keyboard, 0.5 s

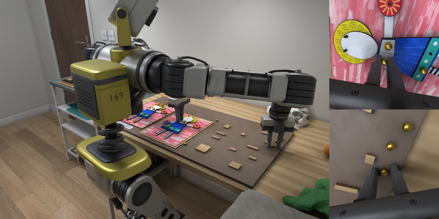R 416 531 838, 0 100 0, 98 0 -19, 25. L 55 511 1064, 0 100 0, -66 0 -75, 12. Base. Camera 555, -1 40 92, 100 3 0

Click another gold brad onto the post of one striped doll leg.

R> r10 x25 L> r5 z15
